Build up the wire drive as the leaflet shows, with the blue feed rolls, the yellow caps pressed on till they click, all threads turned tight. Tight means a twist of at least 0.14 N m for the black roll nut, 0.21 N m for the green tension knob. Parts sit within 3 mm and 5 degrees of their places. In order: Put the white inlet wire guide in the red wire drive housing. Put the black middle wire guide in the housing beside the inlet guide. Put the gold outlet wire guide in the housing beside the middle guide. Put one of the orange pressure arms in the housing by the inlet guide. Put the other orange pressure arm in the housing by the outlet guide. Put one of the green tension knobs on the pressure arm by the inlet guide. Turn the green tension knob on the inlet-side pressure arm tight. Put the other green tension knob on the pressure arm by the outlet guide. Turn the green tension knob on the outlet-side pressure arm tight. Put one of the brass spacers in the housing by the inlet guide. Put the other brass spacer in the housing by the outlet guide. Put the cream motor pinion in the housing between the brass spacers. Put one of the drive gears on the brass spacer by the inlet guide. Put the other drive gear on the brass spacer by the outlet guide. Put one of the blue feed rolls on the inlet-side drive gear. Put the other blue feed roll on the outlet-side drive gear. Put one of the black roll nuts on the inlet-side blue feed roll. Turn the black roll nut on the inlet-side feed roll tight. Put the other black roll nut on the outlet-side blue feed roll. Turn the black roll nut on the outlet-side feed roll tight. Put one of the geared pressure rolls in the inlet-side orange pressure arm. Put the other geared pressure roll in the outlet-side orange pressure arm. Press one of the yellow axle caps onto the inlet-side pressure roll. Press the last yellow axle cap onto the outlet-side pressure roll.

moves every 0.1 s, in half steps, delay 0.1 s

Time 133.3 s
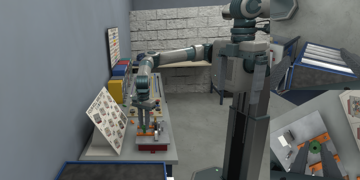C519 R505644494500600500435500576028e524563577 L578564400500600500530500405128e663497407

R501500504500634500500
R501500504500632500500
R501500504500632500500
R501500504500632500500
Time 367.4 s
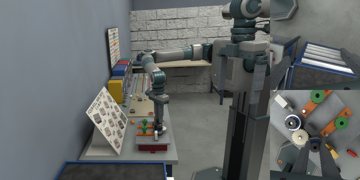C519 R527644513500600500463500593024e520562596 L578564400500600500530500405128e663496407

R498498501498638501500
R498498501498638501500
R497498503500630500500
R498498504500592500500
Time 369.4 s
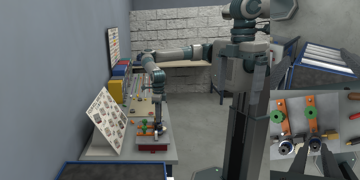C519 R527642513500600500515500599030e520561597 L578564400500600500530500405128e663497407

R503498503500368500500
R503498503500366500500
R503498503500366500500e500494497
R501498502500366500500
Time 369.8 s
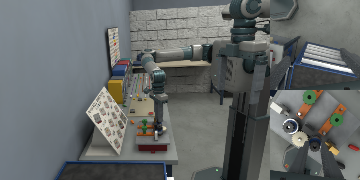C519 R527642513500600500440500580030e520561597 L578564400500600500530500405128e663497407

R501498502500368500500
R500500503500368500500
R501498504499368498500
R501498504499366498500
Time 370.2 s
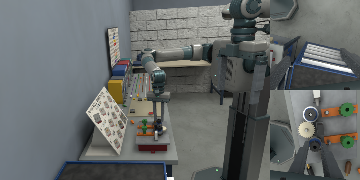C519 R527642513500600500401500515030e520561596 L578564400500600500530500405128e663497407

R501498504500366500500e500494497
R503498503500366500500
R501498502500368500500
R501498502500368500500
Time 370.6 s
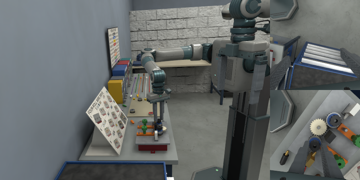C519 R527642513500600500420500441030e520560596 L578564400500600500530500405128e663496407

R501498502500368500500
R501498502500366500500
R503498503500366500500
R503498503500366500500
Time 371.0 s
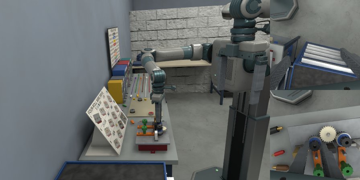C519 R527642513500600500485500401030e520560596 L578564400500600500530500405128e663496407

R501498504500368500500e500496497
R501498504500368500500
R500498503500368500500
R501502502500390500500
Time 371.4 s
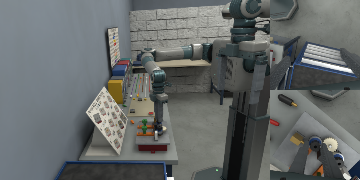C519 R527642513500600500559500419030e520559597 L578564400500600500530500405128e663496407

R501508502500432500500
R503512503
R503508503500492500500
hold
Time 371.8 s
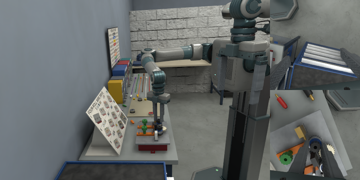C519 R527644513500600500580500440030e520561596 L578564400500600500530500405128e663496407

hold
R501498502500500500470
hold
hold
